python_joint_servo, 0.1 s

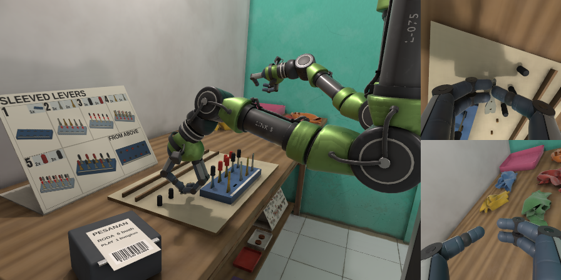R joints 36 -12 128 45 -48 85, 510 -475 261, 65 -57 -50, -75 -58 -32, 19, tips 0 -18 130, 12 18 130, -12 17 131. L joints -10 -9 111 -15 -65 -157, 466 179 44, 0 0 -100, 98 20 0, 0, tips 0 9 129, 12 -7 130, -12 -7 130. Torso joints 647. Base. Camera 109 739 364, 44 -86 -27, -88 -47 4
right.servo_j([0.630, -0.204, 2.233, 0.785, -0.842, 1.485])
right.gripper.move(0.019)
right.move_thumb(0.000, -0.018, 0.130)
right.move_index(0.012, 0.018, 0.130)
right.move_middle(-0.012, 0.017, 0.131)
left.servo_j([-0.175, -0.161, 1.945, -0.262, -1.132, -2.733])
left.gripper.move(0.000)
left.move_thumb(0.000, 0.009, 0.129)
left.move_index(0.012, -0.007, 0.130)
left.move_middle(-0.012, -0.007, 0.130)
torso.move(0.647)
base.move(0.000, 0.000, 0.000)

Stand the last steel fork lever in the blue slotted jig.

right.gripper.move(0.018)
left.servo_j([-0.174, -0.159, 1.958, -0.260, -1.148, -2.738])
left.move_thumb(0.000, 0.003, 0.125)
left.move_index(0.012, -0.004, 0.129)
left.move_middle(-0.012, -0.003, 0.129)
